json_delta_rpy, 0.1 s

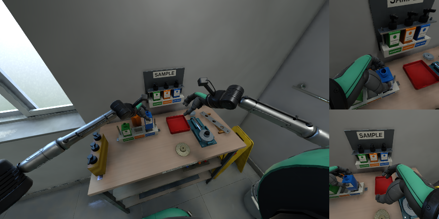R 469 -247 253, 25 52 -82, 90 -43 0, 61, tips 15 8 124, 24 85 125, 6 85 125, -10 41 66, -22 39 60. L 569 -68 156, 0 -51 -86, -100 1 -1, 41, tips 15 -18 124, 21 -74 126, 4 -74 126, -12 -74 122, -28 -70 109. Base. Camera 102 -25 600, 72 -22 -65, -28 -96 1

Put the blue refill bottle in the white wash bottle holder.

{"left": {"position": {"x": 0.2, "y": 0.4, "z": -1.2}, "rotation": {"roll": 0.0, "pitch": 0.1, "yaw": 0.2}, "grip": 0.27, "thumb": {"thumb_x": 0.1, "thumb_y": 1.1, "thumb_z": 0.5}}}
